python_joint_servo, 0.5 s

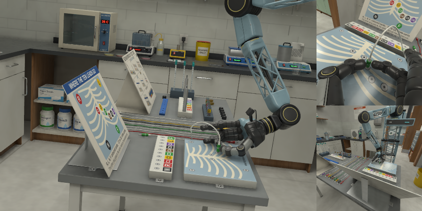R joints 50 99 2 119 -51 -87 46, 478 -127 848, 90 15 -40, 23 -96 17, 11, tips 0 -20 159, 30 97 175, 0 15 161, -30 95 176. Torso joints 829. Camera 908 1138 1298, -15 -96 -24, -99 13 9
arm.servo_j([0.868, 1.726, 0.040, 2.076, -0.887, -1.515, 0.810])
arm.gripper.move(0.011)
arm.move_thumb(0.000, -0.020, 0.159)
arm.move_index(0.030, 0.097, 0.175)
arm.move_middle(0.000, 0.015, 0.161)
arm.move_ring(-0.030, 0.095, 0.176)
torso.move(0.829)

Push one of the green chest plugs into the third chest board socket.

arm.servo_j([0.877, 1.727, 0.039, 2.066, -0.902, -1.495, 0.859])
arm.gripper.move(0.017)
arm.move_thumb(0.000, -0.022, 0.158)
arm.move_index(0.030, 0.124, 0.157)
arm.move_middle(0.000, 0.019, 0.160)
arm.move_ring(-0.030, 0.131, 0.150)
